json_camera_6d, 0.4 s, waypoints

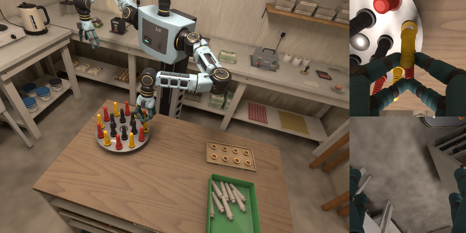R -526 -459 1171, -13 70 70, 76 52 -39, 112, tips 19 -66 131, 19 66 131, -19 66 131, -19 -66 131. L -150 10 933, -17 81 57, 96 28 -10, 9, tips 19 13 129, 19 -13 129, -19 -5 127, -19 5 127. Base. Camera 829, 13 -70 -70
{"right": {"position": [-0.526, -0.459, 1.171], "rotation": [0.643, -0.478, 0.599, 0.756, 0.525, -0.392], "gripper": 0.112, "thumb": [0.019, -0.066, 0.131], "index": [0.019, 0.066, 0.131], "middle": [-0.019, 0.066, 0.131], "ring": [-0.019, -0.066, 0.131]}, "left": {"position": [-0.150, 0.010, 0.933], "rotation": [0.239, -0.524, 0.818, 0.955, 0.279, -0.101], "gripper": 0.009, "thumb": [0.019, 0.013, 0.129], "index": [0.019, -0.013, 0.129], "middle": [-0.019, -0.005, 0.127], "ring": [-0.019, 0.005, 0.127]}, "base": [0.000, 0.000, 0.000]}

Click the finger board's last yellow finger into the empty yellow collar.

{"right": {"position": [-0.527, -0.459, 1.171], "rotation": [0.643, -0.478, 0.598, 0.755, 0.525, -0.392], "gripper": 0.112, "thumb": [0.019, -0.066, 0.131], "index": [0.019, 0.066, 0.131], "middle": [-0.019, 0.066, 0.131], "ring": [-0.019, -0.066, 0.131]}, "left": {"position": [-0.150, 0.015, 0.936], "rotation": [0.239, -0.524, 0.817, 0.955, 0.279, -0.101], "gripper": 0.000, "thumb": [0.019, -0.011, 0.116], "index": [0.019, 0.022, 0.105], "middle": [-0.019, 0.022, 0.107], "ring": [-0.019, -0.022, 0.107]}, "base": [0.000, 0.000, 0.000]}
